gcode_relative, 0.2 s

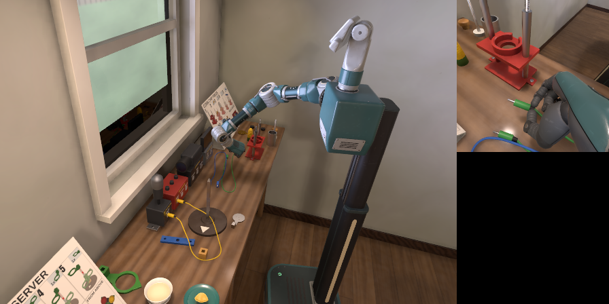R 443 -404 57, 10 -49 -87, -100 -7 -7, 0, tips 18 36 106, 19 56 108, 6 44 67, -10 41 60, -21 40 55. Base. Camera 409 1136 1006, 4 -85 -52, -99 -8 6

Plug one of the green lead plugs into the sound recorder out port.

G91 G1 X-5.3 Y21.3 Z38.7 A-1.1 B-2.4 C0.2 S0.4
